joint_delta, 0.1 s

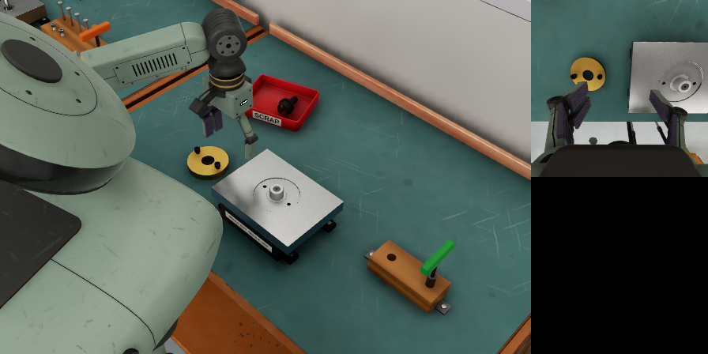R joints -74 103 73 115 70 99 149, 627 97 128, -1 -1 -100, -25 -97 1, 95. Torso joints 575. Base. Camera -151 -450 1006, 60 36 -72, 51 -86 -1

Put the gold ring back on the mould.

R471490512452522510581516 B500500500
